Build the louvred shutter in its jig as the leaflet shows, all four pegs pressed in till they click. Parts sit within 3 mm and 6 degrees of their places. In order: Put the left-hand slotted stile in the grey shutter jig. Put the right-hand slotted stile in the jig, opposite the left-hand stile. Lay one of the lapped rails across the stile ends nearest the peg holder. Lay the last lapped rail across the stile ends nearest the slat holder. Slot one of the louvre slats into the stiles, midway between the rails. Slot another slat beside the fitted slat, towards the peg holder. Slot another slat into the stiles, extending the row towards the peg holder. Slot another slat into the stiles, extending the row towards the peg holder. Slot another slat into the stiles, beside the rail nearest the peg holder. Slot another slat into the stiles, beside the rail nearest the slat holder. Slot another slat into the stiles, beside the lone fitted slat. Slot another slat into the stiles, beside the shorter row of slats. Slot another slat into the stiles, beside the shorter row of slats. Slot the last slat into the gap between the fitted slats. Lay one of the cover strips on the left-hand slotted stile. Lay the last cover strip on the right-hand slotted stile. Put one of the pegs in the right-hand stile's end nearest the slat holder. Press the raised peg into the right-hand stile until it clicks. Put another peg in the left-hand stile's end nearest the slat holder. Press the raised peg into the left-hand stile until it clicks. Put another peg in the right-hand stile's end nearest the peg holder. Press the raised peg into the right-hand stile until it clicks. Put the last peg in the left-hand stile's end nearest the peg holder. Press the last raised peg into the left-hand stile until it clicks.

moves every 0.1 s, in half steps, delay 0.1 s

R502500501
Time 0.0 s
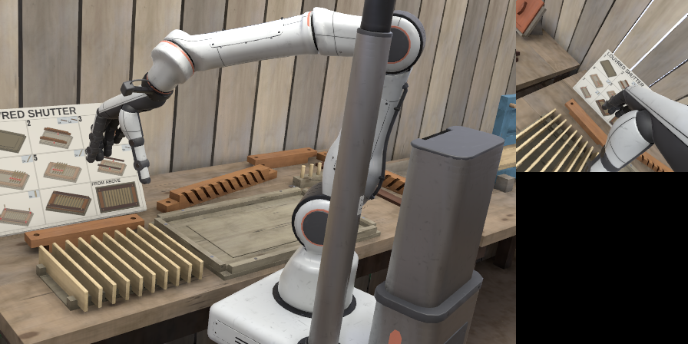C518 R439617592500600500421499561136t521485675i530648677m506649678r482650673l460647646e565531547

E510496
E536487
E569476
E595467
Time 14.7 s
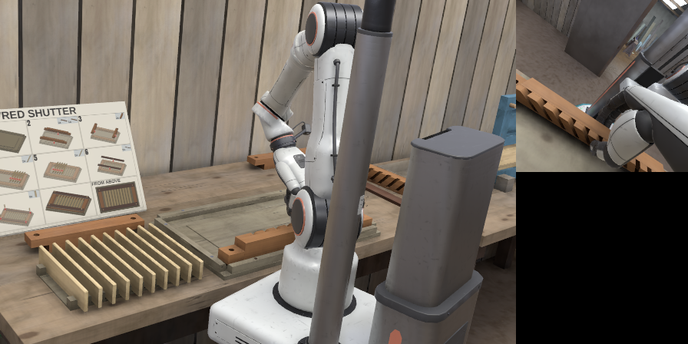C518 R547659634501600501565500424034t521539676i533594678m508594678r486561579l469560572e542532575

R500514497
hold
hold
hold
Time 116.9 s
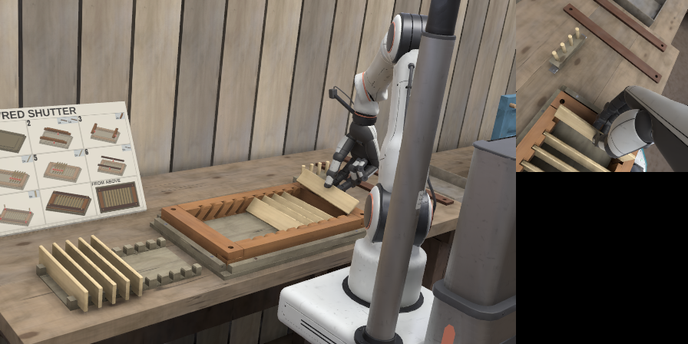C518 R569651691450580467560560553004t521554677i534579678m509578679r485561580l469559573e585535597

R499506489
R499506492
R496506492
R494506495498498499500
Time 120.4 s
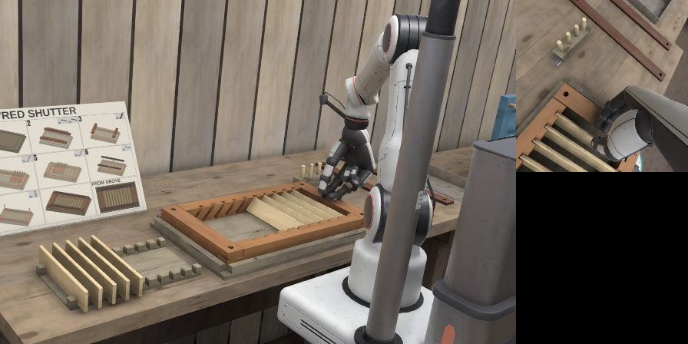C518 R566654688454580463560560554016t521548677i534585678m508585677r486557594l469556583e584536598

R500460494501500498500t501509498i499496499m500496499r500500496l501501497
R460462461504500495500t501509498i499495499m500495499l501501496
R428472434504500493500t500496501i500500501m500500501r500500502l500500502
R419478426504500493500t499495502l500499503
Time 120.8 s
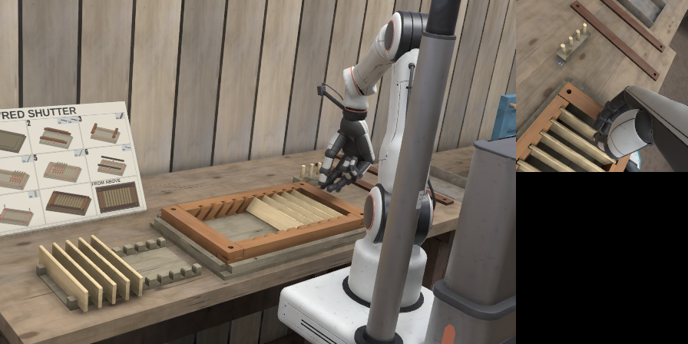C518 R562647684455582464561557555004t522557675i533581677m508584677r486557590l470556581e583534593

R420484427505500494500t499493502m500500501r500500503
R420486424504500495500l500500501
R421488426502500494500
R420492427502500494500
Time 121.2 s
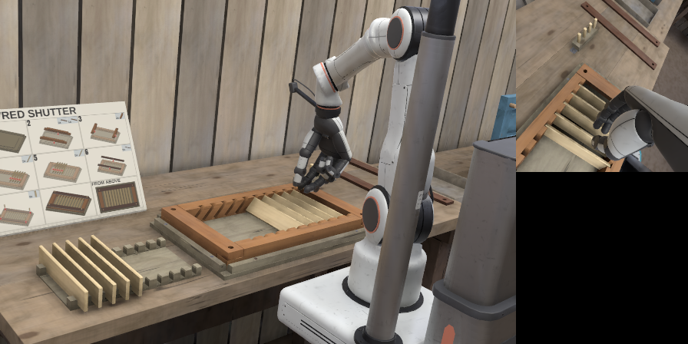C518 R544643668460586468565551557013t521550677i533583678m508584678r486557594l470555585e582530577

R420496427502498494500
R421498426504498495500
R422500428504500495500
R420500427502500494500
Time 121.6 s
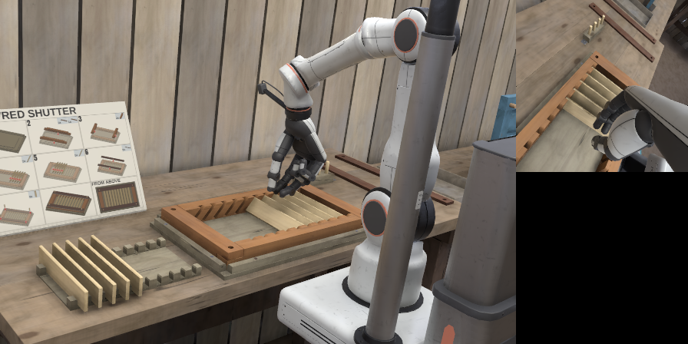C518 R527643652465589472567545559013t521549677i533583678m508584678r486557594l469556585e583529568

R419500426502500494500
R419498426503500497500
R420498427503500497500
R422500428502500494500
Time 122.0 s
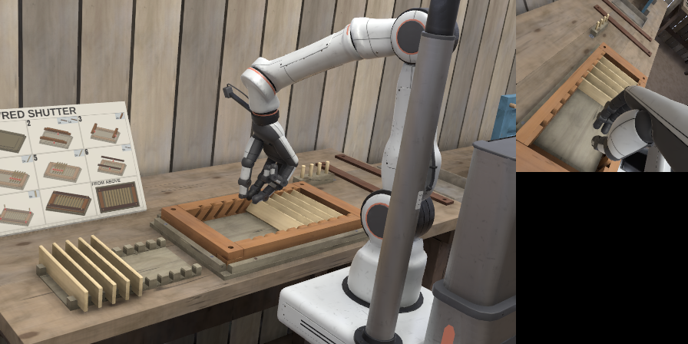C518 R509643636469592476570539560013t521549677i533583678m508584678r486557594l469556585e583529567

R422502428502498494500
R422504428501498496500
R419506426501500496500
R419510429503500497500
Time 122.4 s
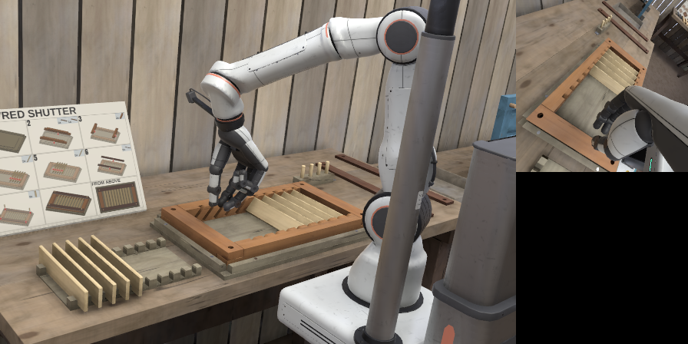C518 R492643620474594479572533561013t521549677i533583678m508584678r486557594l469556585e576530569

R420512427503500497500
R420512427502500494500
R420514430502500494500
R419518429501500496500
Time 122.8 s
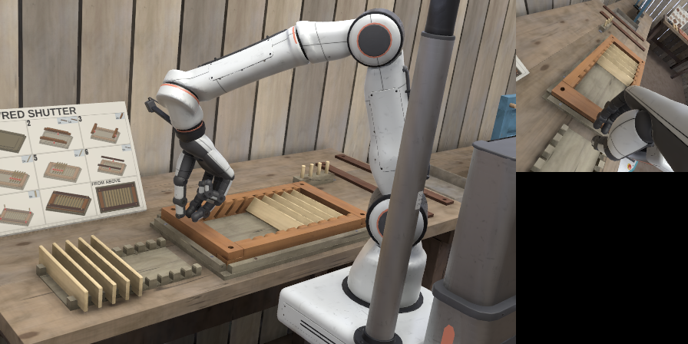C518 R474646604479596483574527562013t521549677i533583678m508584678r486557594l469556585e561533570

R422518428503500497500
R423518430503500497500
R423518430503500497500
R423520430504500495500
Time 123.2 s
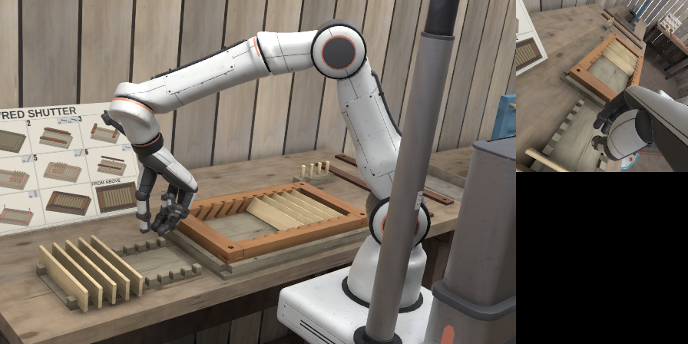C518 R457650588484598487575521563013t521549677i533583678m508584678r486557594l469556585e544539568

R435516440501498496500
R449512455500498497500
R468508473500500500500
R488504490
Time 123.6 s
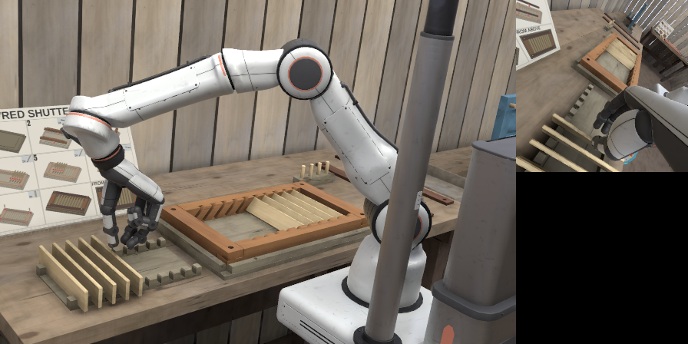C518 R444654577488599490576516563013t521549677i533583678m508584678r486557594l469556585e529550563

hold
hold
hold
hold
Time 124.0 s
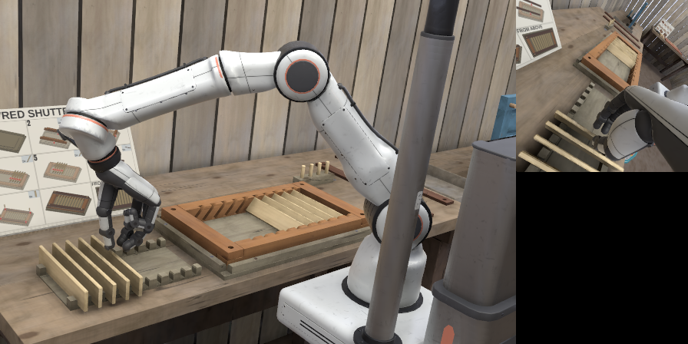C518 R443654576487599489576517563013t521549677i533583678m508584678r486557594l469556585e527551562

hold
R503496503
hold
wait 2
R500512500
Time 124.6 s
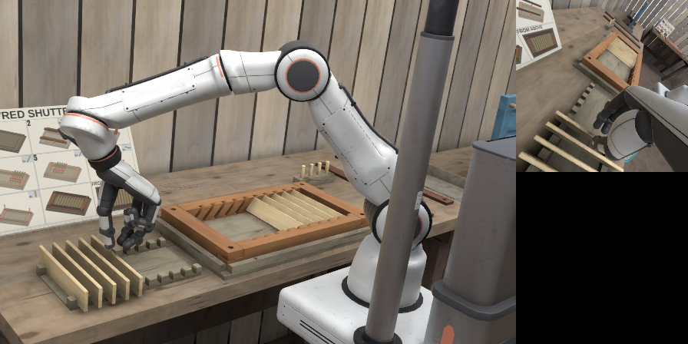C518 R443654576487599489576517563013t521549677i533583678m508584678r486557594l469556585e528551562

R500526500
R502528501500498500500
R502522501
R504516501
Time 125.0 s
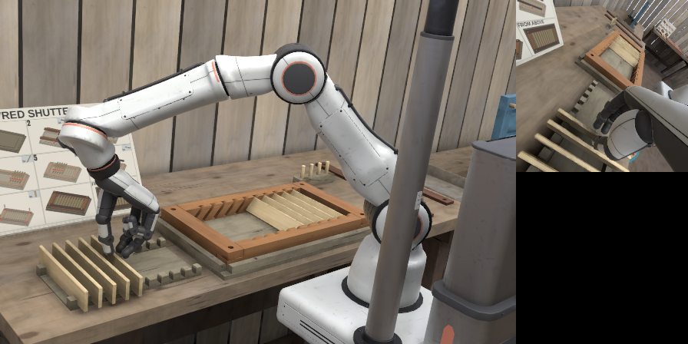C518 R443659576487599489575517564013t521549677i533583678m508584678r486557594l469556585e526552562

R506514502
R509512505
R509510505
R505504504
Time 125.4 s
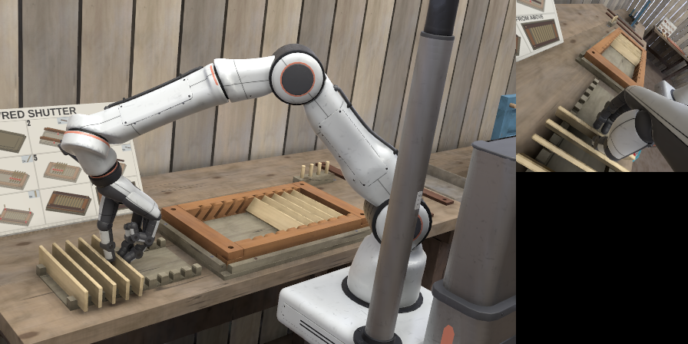C518 R444663577487599489575517564013t521549677i533583678m508584678r486557594l469556585e525552562

hold
hold
Rt500504500i500497500m500497500
Rt500506500i500494500m500495500
Rt500506500m500495500
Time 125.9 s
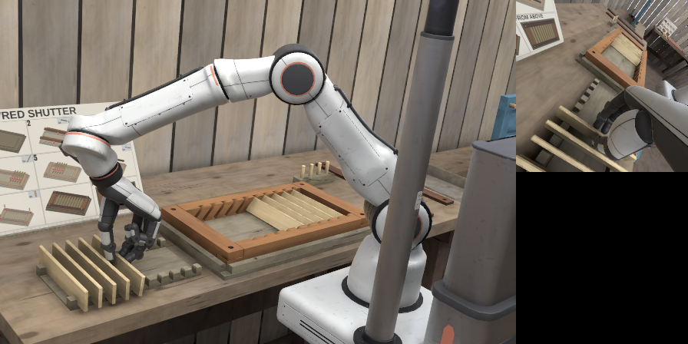C518 R444663577487599489575517564012t521550677i533583678m508583678r486557594l469556585e526552563

Rt500503500m500495500
Rt500503499m500499499
Rt501507497i499496498m500498498r500500498l501500498
Rt501511496i499495498m500497498r500500496l501501496
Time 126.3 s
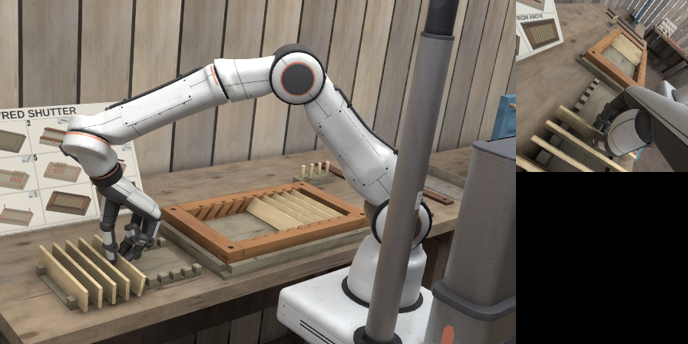C518 R444663577487599489575517564005t521553678i534579679m509579679r486557594l469556585e526552563

Rt501512496i499494498m500496498r500500496
Rt501511497r500500496l501501496
Rr500500496l501501497
R504494501r500500496l501501497
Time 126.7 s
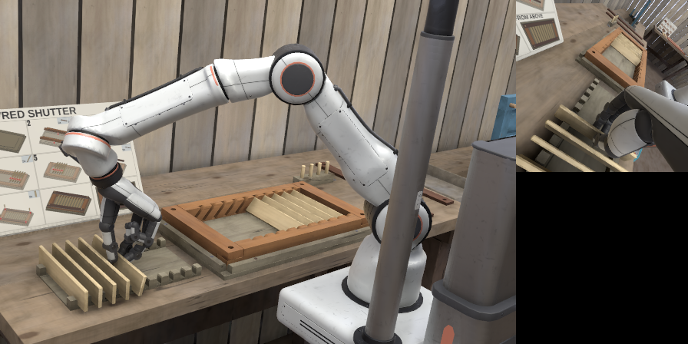C518 R444663577487599489575517564004t521554676i534579678m509579678r486557589l470557580e525552563

R507476504r500501496l500501497
R514456509499500502500
R529448525498500506500r500501496l500501497
R545448543495500509500
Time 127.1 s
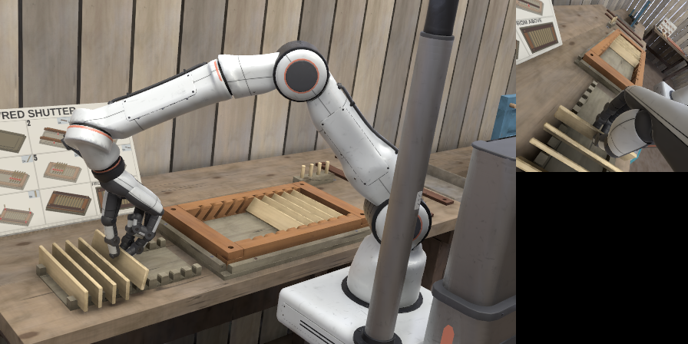C518 R445658578487598489575518564004t521554677i534579678m509579678r486558585l470558576e528550563

R558448555492502509500r499501497l500501497
R566448561491502511500
R572450566492502512500r499502498
R574454568492502512500
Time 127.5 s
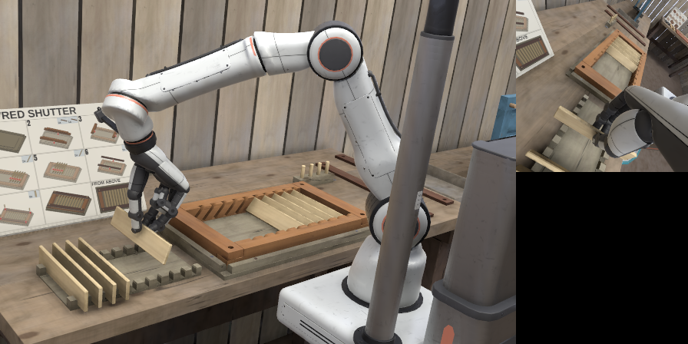C518 R456647589479596483574527562004t521554677i534578678m509579678r486558581l469559573e545539568

R574466568492500512500
R574476570492500512500r500502499l500500499
R576488572490502512500
R579496574490502512500
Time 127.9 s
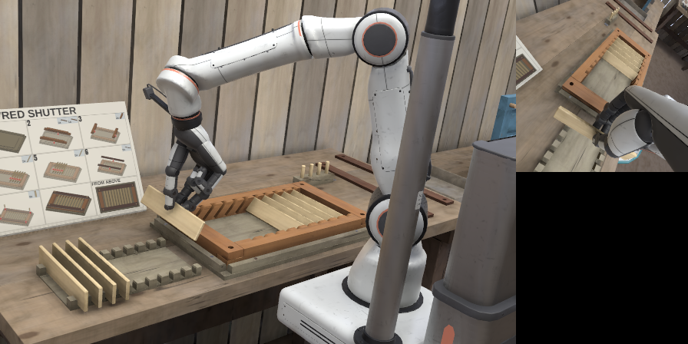C518 R472639604468592477570539560004t521554677i534578678m509579678r486560580l469559573e566531570

R577506573492502512500
R576514572492502512500
R577522573492502512500
R577526573492502512500
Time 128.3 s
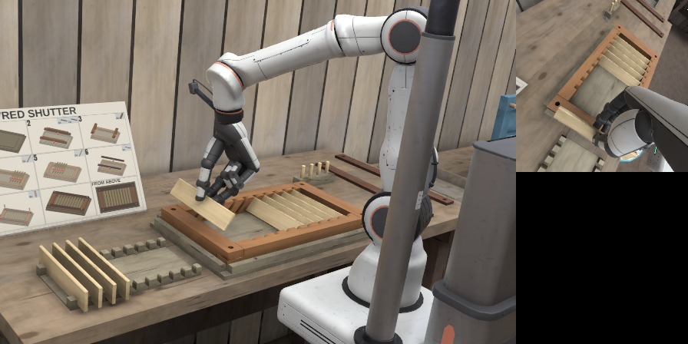C518 R488640620458586470566551555004t521554677i534578678m509579678r486561579l469559572e579529569

R571528568492502512500
R569530564492502512500
R555526552495502509500
R540516536498502506500
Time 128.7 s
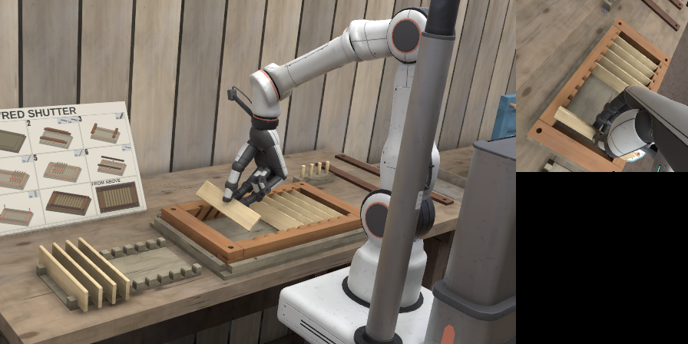C518 R503646635449578464560562550004t521554677i534578678m509579678r486561579l469559572e581529569

R520508517
hold
hold
hold
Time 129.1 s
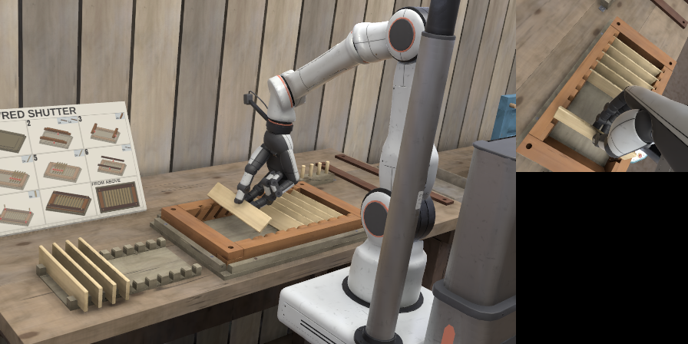C518 R508649640447576463558565549004t521554677i534578678m509580678r486561579l469559572e581529571

R500498500
hold
R500498500501500498500
R498500499504502495500
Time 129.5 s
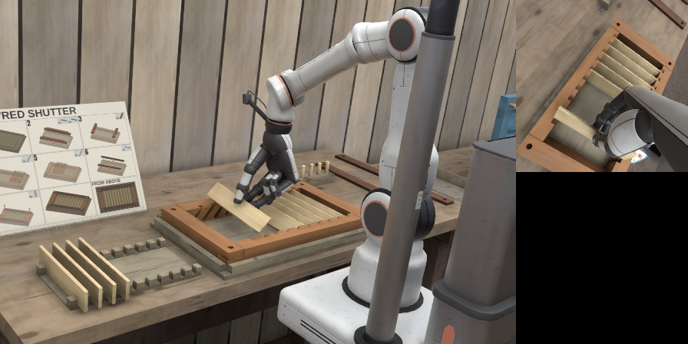C518 R508649640447576464559564549004t521554677i534578678m509580678r486561579l469559572e581529571

R497500497506504492500
R497500495506504492500
R495502493504502495500
R492506494
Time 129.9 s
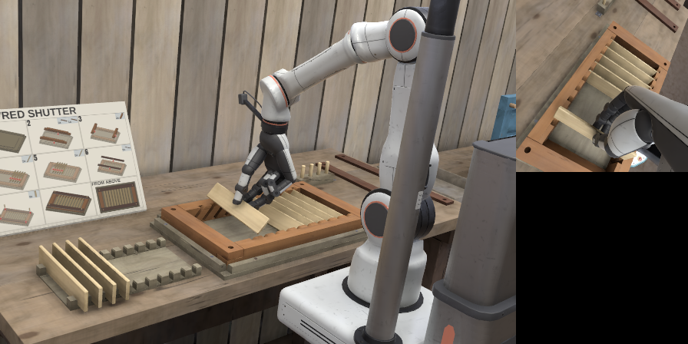C518 R508649640450580468563559550004t521554677i534578678m509580678r486561579l469559572e581529570

R492510494
R494512492
R496512492
R501510490
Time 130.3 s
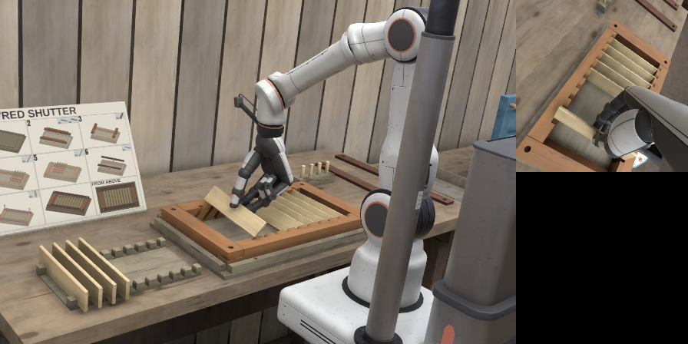C518 R506651638450581468563559550004t521554677i534578678m509580678r486561579l469559572e580529571

R501506490
R499506492
R497508495498500499500
R495510493
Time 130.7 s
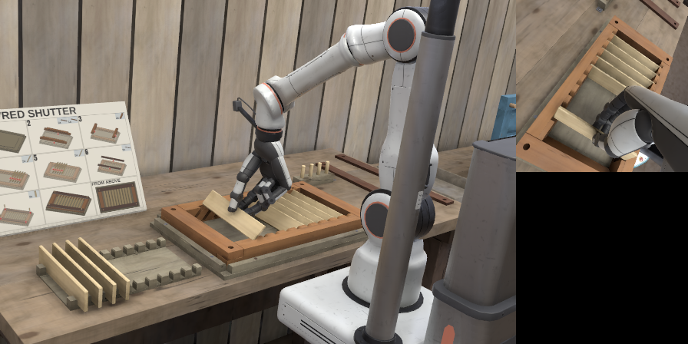C518 R505653637450581468563559551004t521554677i534579679m509579678r486561579l469559572e580529571

R494512492497498497500
R491510495495494496500
R488512495495494496500
R486516491497496497500
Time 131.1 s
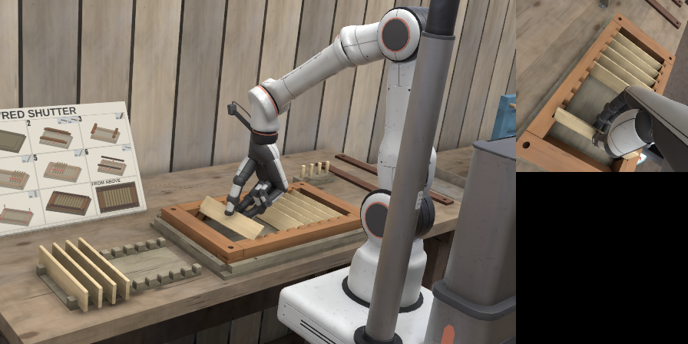C518 R503655636453581466563558551004t522554677i534579679m509580678r486561579l469559572e577530574

R486518491498498499500
R488518490
R488516490
R491516492
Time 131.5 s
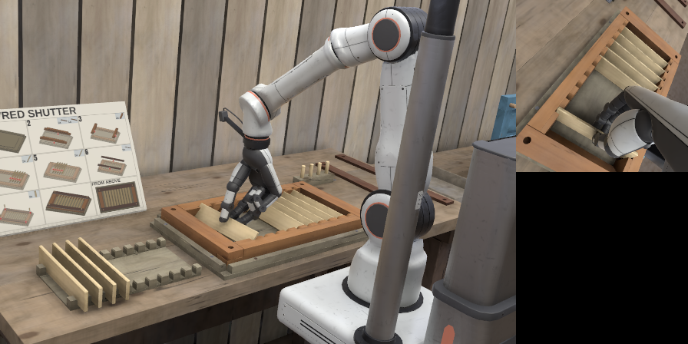C518 R500660634455581463563558551004t522554677i534579679m509580678r486561579l469559572e573531576

R494510495
hold
hold
hold
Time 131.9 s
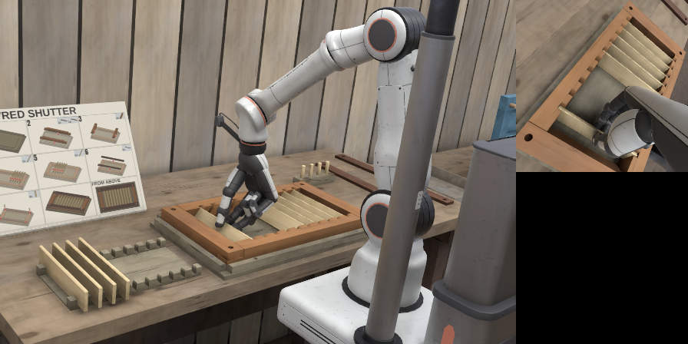C518 R498662633455581463563558551004t522554677i534579679m509580678r486561579l469559572e572531577

Rt500505499i499497499m500498499
Rt500501500i500499500m500499500
Rt500499500i500501500m500501500
Rt500499500i500502500m500502500
Rt500498500i500502500m500503500
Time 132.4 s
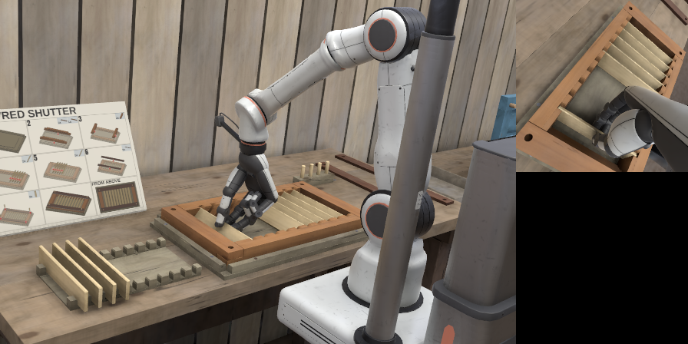C518 R498662633455581463563558551006t522553677i534580679m509581678r486561579l469559572e572531577

Rt500497500i500503500m500503500
Rt500496500i500505500m500504500r500497504l501498505
Ri500504499m500502499r500496505
Rm500501500r500499507l501497508
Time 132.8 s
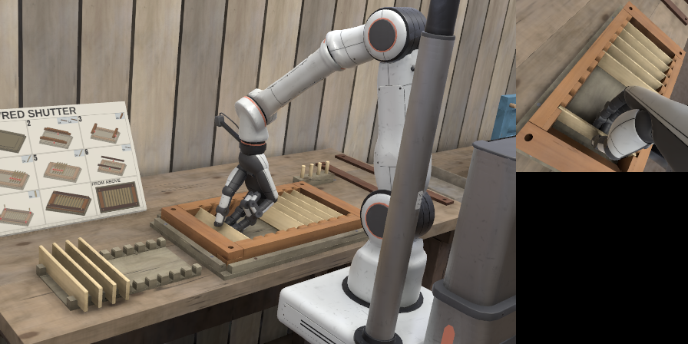C518 R498662633455581463563558551014t522549677i534584679m509585678r486559582l469558575e572531577

Rr500499505l500499505
R507488504l500500504
R517470511i500499500r500500503l501500502
R507450501501500498500t500501500i500498500m500498500r500500506l501499504
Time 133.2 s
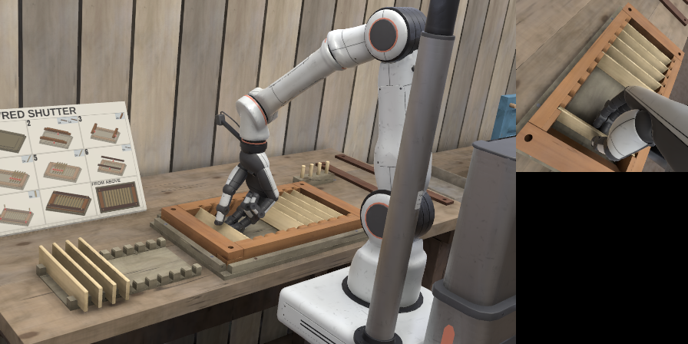C518 R499660633455581463563558551016t522548677i534586678m509585678r486557588l469556581e572531577

R479438475504500495500r500499504
R450438450508500491500r500500503
R438448437509498489500r500500501
R430462431506498490500
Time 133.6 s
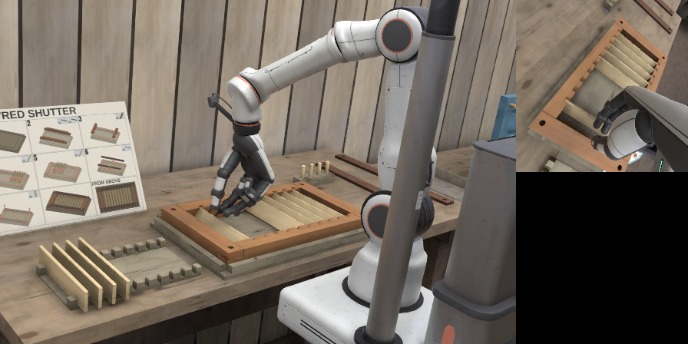C518 R493648627458585468566553553013t522549677i534584678m509584678r486557593l469555585e576530572

R427476428506498490500
R424488425509498489500
R427496425508498491500
R424500423506498490500
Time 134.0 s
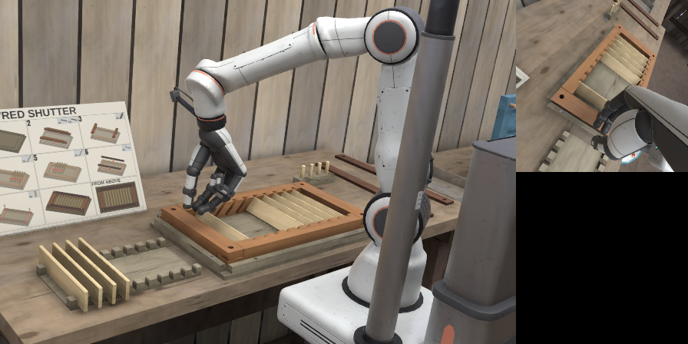C518 R478644612466590474570543557013t522549677i534584678m509583678r486557593l469555585e570531571

R424504425506500490500
R426510427508500491500
R427512425508498491500
R427516425506498492500
